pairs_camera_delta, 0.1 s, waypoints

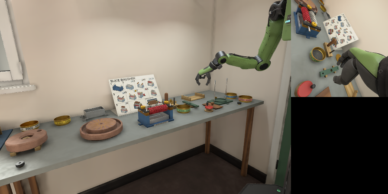R 430 -101 1231, 11 86 50, -91 -11 40, 38, tips 16 20 124, 24 73 125, 6 74 126, -10 40 66. Base. Camera 438, -5 -97 -25

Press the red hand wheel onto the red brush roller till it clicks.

position x=-2 y=+0 z=+0 rotation rx=-0.3 ry=-0.1 rz=-0.2 grip=+1 thumb thumb_x=+0 thumb_y=+0 thumb_z=+0 index index_x=+0 index_y=+0 index_z=+0 middle middle_x=+0 middle_y=+0 middle_z=+0 ring ring_x=+0 ring_y=+0 ring_z=-1 | base forward=-23 left=+1 turn_left=-2.9
